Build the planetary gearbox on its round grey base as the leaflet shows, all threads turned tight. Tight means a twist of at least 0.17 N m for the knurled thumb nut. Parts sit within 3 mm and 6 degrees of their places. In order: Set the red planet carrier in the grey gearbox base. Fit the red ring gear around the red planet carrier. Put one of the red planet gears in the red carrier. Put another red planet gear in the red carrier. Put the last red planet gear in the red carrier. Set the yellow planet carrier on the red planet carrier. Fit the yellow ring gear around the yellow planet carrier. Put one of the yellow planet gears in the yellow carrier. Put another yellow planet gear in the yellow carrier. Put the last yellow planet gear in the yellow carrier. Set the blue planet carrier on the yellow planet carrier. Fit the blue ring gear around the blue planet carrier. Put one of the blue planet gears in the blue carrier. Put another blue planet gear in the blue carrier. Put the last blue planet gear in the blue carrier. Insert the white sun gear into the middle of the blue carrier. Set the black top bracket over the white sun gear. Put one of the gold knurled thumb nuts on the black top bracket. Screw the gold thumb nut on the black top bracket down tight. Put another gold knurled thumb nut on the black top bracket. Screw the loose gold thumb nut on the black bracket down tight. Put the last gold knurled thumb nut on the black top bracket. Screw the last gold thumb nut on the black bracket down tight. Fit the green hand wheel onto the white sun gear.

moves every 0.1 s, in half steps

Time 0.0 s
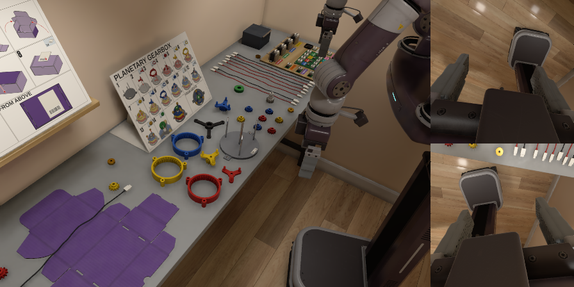C542 R610659561499600500524500597094e641541543 L566656410501600500525500597094e608544420

R502498500 L502498500
B503502498
B509508491
B519516482
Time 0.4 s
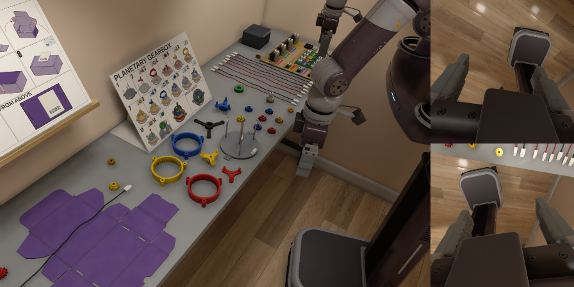C542 R610659561499600500525500597094e640541542 L564656411500600500526500597094e606544420

B529524473
B537531466
B543536460
B549540455
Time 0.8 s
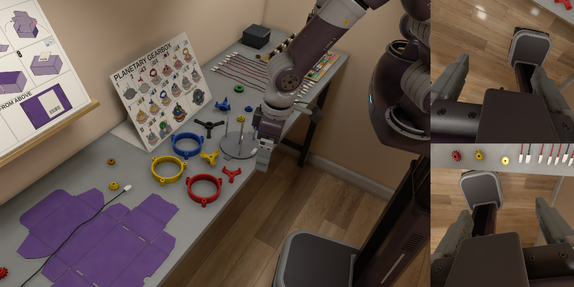C542 R601659559499600500534500594094e630541538 L541656413500600500535500594094e584544419

B552542453
B553543451
B552542452
B549540454
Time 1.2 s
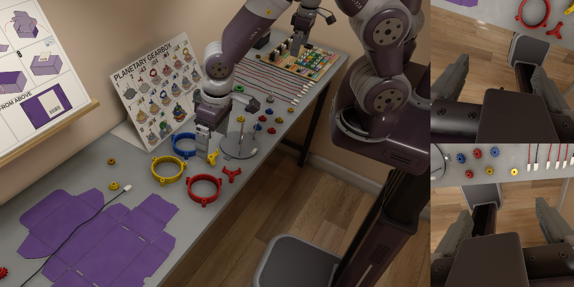C542 R586659557499600500548500587094e614541533 L504656423501600500549500587094e552544422

R504500501 B544536459
B536530466
B529524473
B520516482
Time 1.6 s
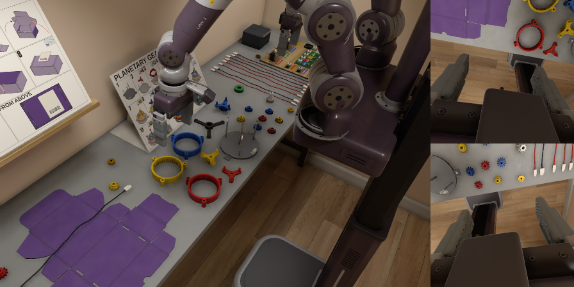C542 R577659558500600501556500583094e602541531 L483656432501600500557500582094e529544426

B510508491
hold
hold
hold
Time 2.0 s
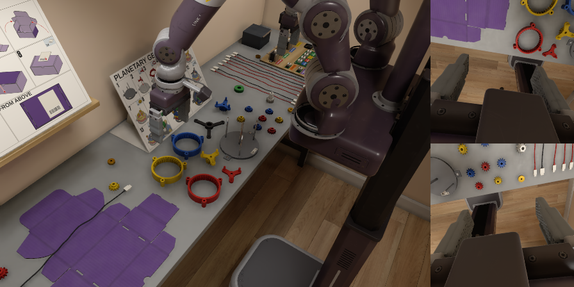C542 R577659558500600501557500582094e600541530 L482656433501600500557500582094e526544427

hold
hold
hold
hold
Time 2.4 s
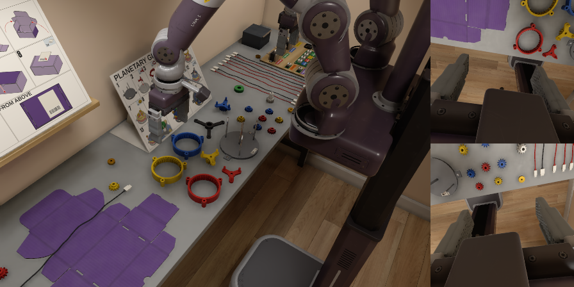C542 R576659558500600500557500582094e599541531 L482656433501600500557500582094e525544427

hold
hold
hold
L502500500
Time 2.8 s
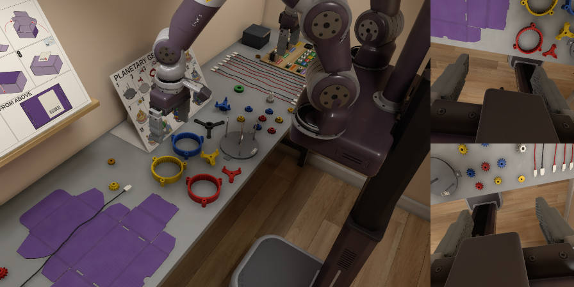C542 R577659558499600501557500582094e599541531 L482656433501600500557500582094e525544427

R500508500e500510500 L500508500e500510500
R500522500e500522500 L500520500e500522500
R502534498e500536500 L502534498e500536500
R504544499e498544502 L504544499e498544500
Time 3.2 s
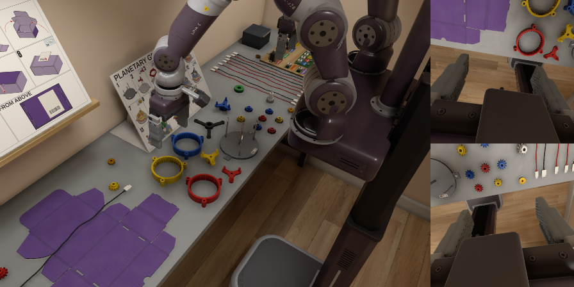C542 R576664558500600500557500582094e599546531 L482662433501600500557500582094e525548427

R504554499e495550507 L504554499e494550501
R502550498e495548505 L502550498e496548501
R500544500e500544500 L500542500e500544500
R502542500e500544500 L502542500e500544500
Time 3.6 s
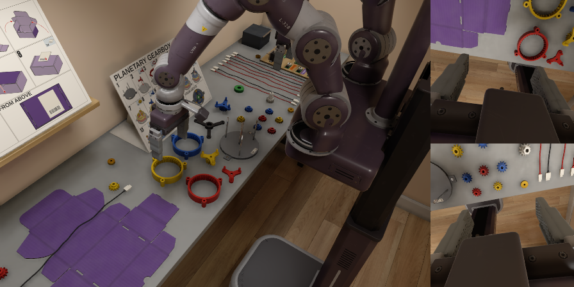C542 R576675558500600500557500582094e598556532 L482672433501600500557500582094e524558427

R502544498e500546500 L504544499e498544500
R502542498e500542500 L502540498e500542500
R502540500e500542500 L500538498e500542500
R502538500e502542498 L500538500e502542500
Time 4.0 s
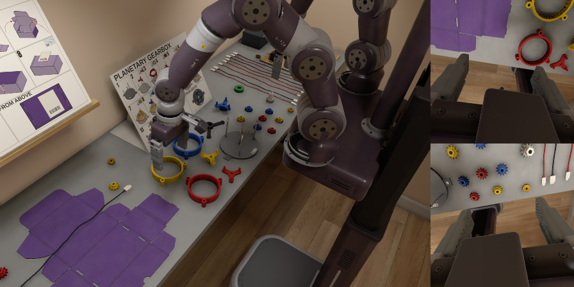C542 R577684558500600500557500582094e598565532 L482681433501600500557500582094e524567427

R502540500e500542498 L502540500e500544500
R502542498e500542500 L502542498e500544500
R502542498e500544500 L502542498e500544500
R502534498e503540494 L502534500e504540501
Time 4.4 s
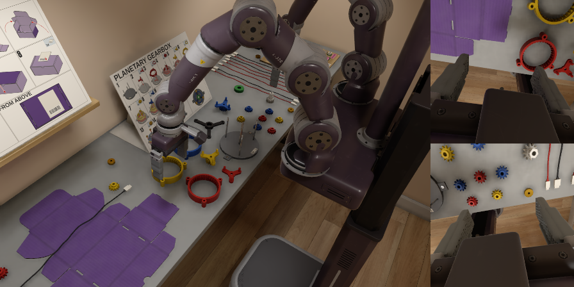C542 R577693558500600500557500582094e598574532 L482690433501600500557500582094e524576427

R502524498e505532493 L502524500e508532499
hold
hold
hold
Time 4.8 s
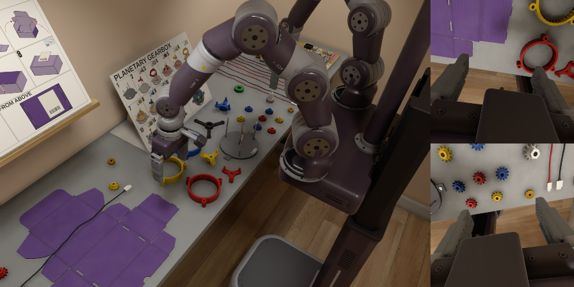C542 R577695558500600501557500582094e599577530 L482692433500600500557500582094e525580427

hold
hold
R495518493500500500462 L518510515500500500462
R488538486 L536524532
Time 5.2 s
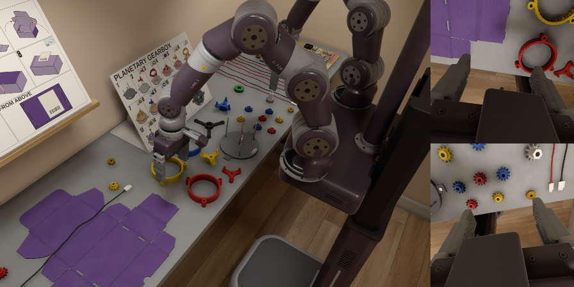C542 R576698557500600500557500582070e598578531 L484694435501600500557500582074e525580428

R479562477500502500500 L554540555
R472576471 L568550569
R469584467500502500500 L579556581
R471584467 L584560586502498500500
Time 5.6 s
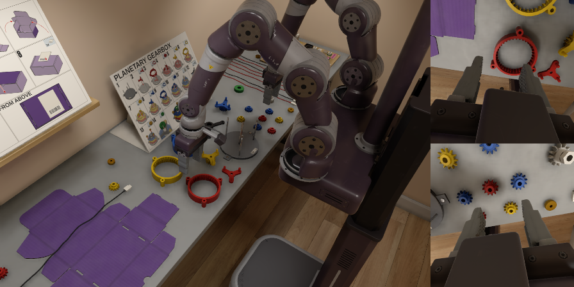C542 R570714551501600500558499581056e587588536 L498705450500600499557501582056e526583437

R476566472500502502500 L586562586
R483546479500502502500 L588562586
R492524489 L586560584
L577554577
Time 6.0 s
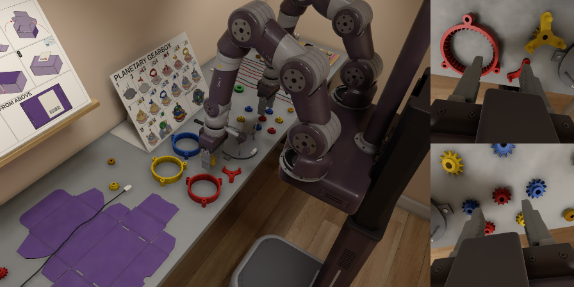C542 R566722548500600500559500581056e579597537 L515717467500600499557501582056e528591454

L562542560
L544528543502498500500
L523514522
L509504507
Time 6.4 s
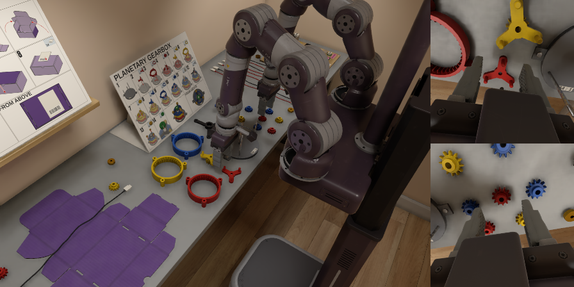C542 R566722548500600500559500581056e579597537 L523723474500600499556501583056e531596464

hold
hold
hold
hold
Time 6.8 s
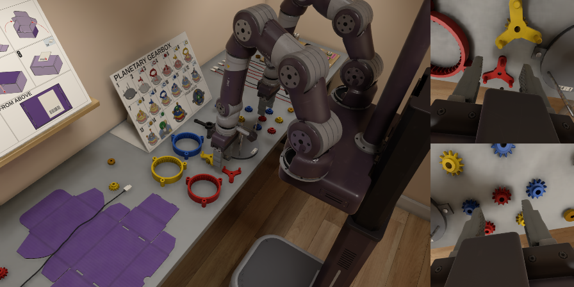C542 R566722548500600500559500581056e579597537 L523723474500600500556500583056e531596464

R502498498
hold
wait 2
L509518495500502500466
L517538495
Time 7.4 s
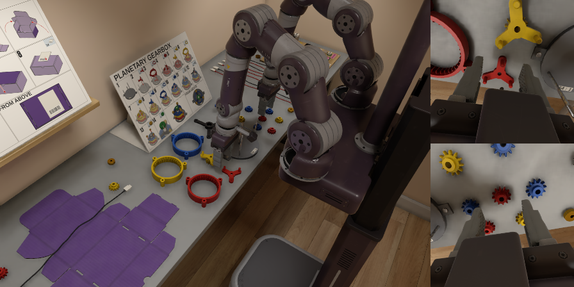C542 R567722548500600500559500581056e579597537 L523724474500600500556500583042e531597465

L513544496
L507538497
L503522496
L502506498502500500478
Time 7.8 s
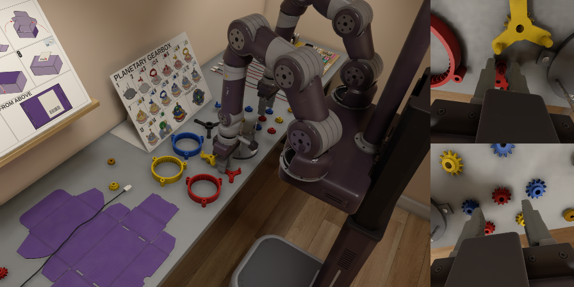C542 R566722548500600500559500581056e579597537 L525732474500600500557500582022e529604469

Le515502482
Le515502482
L500498498500500500500
L500494498
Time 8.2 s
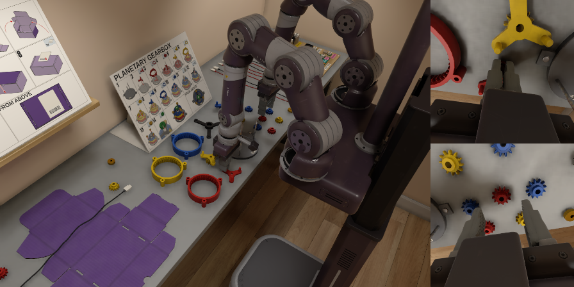C542 R567722548500600500559500581056e579597537 L525732474500600500557500582006e529604469

L500474498
L502450498
L502424498
L502410498
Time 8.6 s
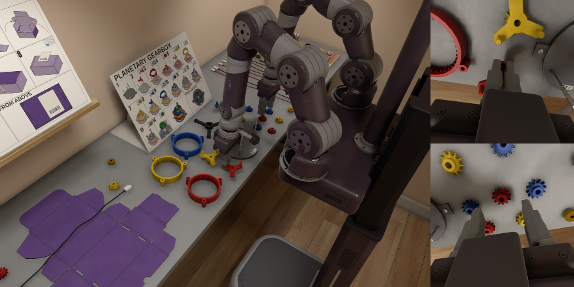C542 R566722548500600500559500581056e579597537 L525723474500600500557500582006e533596465

L502402498
L503402505
L507414531
L514432567
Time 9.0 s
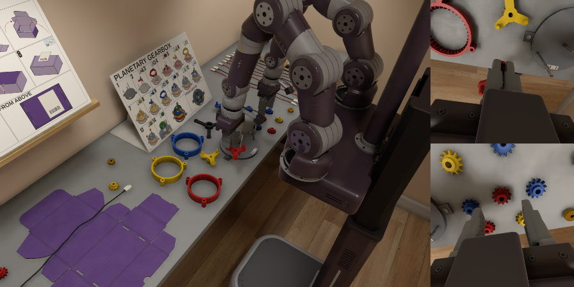C542 R567722548500600500559500581056e579597537 L525703476500600500557500582006e542581456

L521456602
R502498500 L527474626
L528486632
L526492621502502498500
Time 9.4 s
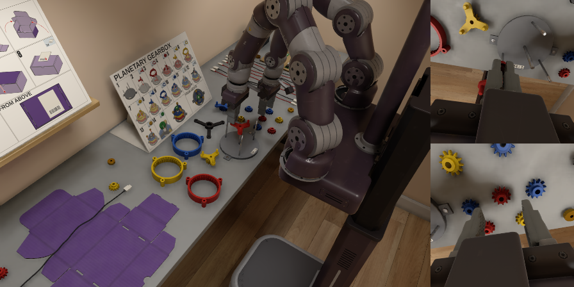C542 R567722548500600500559500581056e580597537 L530697500499600499557501582006e549582464

L519510584
R501498496 L513526547
L505524517
hold
